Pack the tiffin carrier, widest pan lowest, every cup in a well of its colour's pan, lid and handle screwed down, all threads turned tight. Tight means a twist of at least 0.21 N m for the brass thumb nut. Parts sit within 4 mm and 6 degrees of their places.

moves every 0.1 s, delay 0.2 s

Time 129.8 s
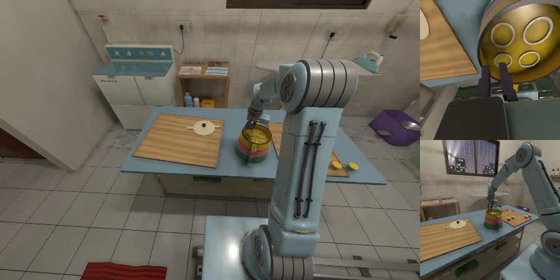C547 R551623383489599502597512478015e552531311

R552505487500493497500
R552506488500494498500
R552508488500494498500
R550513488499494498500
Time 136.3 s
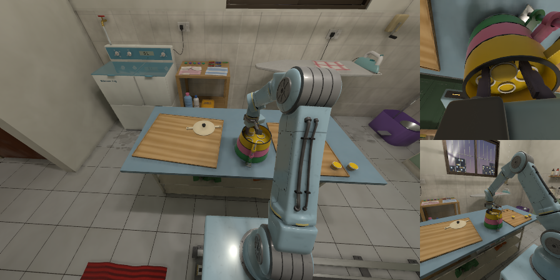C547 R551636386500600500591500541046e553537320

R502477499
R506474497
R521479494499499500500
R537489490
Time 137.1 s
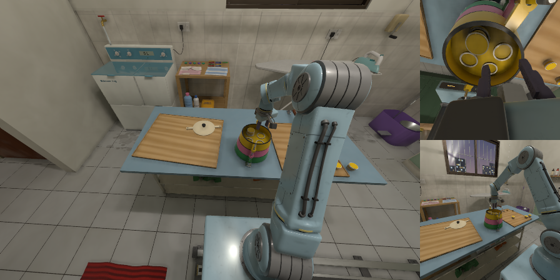C547 R565623383500600500591500542046e559532312

R549503487
R550504486
R550505487500499500500
R550508487
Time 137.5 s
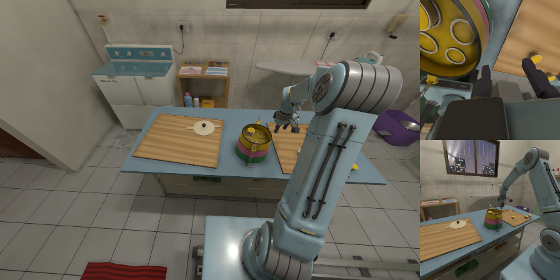C547 R587625377500600500590500544051e569532309

R548513487
R545518488
R541527489500499500500
R534535491
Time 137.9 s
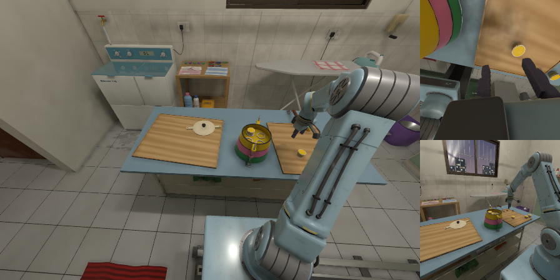C547 R608628372499600500589501545051e579535309

R523541493
R513540496
R506531498
R502519499
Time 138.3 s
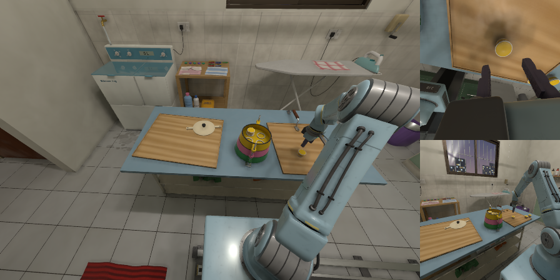C547 R623643368499600500589501546051e590542312

R500509500
R500504501
hold
hold
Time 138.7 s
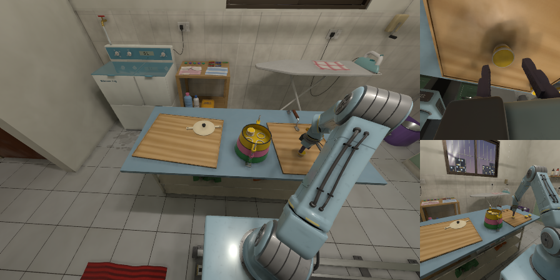C547 R625652367499600500589501545051e593547315

hold
R500507500500499500500
R501514500
R502516500
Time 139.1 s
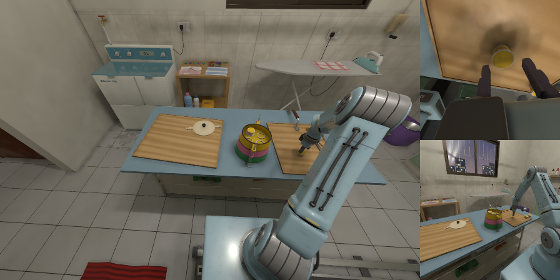C547 R625653368500600500589500546051e593547316

R502513500
R501509500
R500504501
R500501500
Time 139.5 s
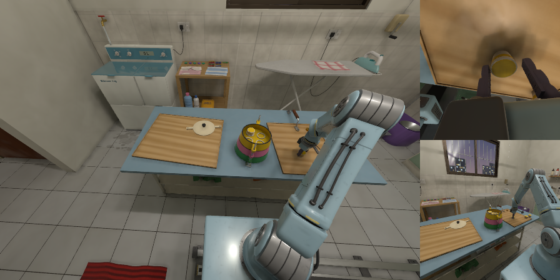C547 R626659368499600500589501546051e595550318

hold
hold
R500500500500500500487
hold
hold
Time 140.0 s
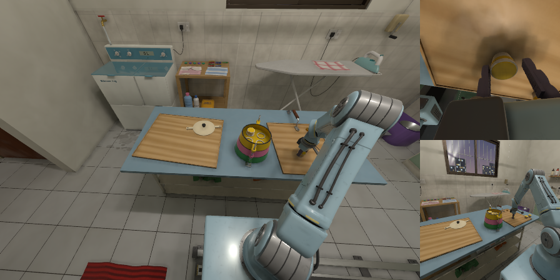C547 R626660368500600500589500546051e596551318

hold
hold
R500500500500500500497
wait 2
R500492500
R499483500
